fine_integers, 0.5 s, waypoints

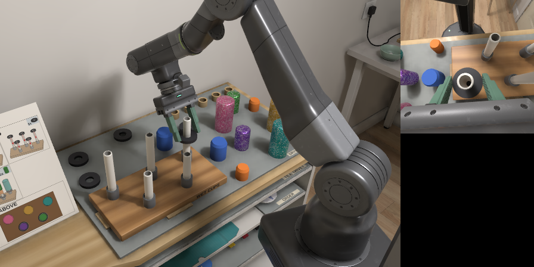R 461 220 132, -50 -19 -85, -35 94 0, 57. Base. Camera -401 497 839, 74 -27 -62, -32 -95 3
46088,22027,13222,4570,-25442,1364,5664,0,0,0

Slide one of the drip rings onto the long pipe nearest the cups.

46116,22034,7785,4579,-25490,1345,4696,13,-16,0
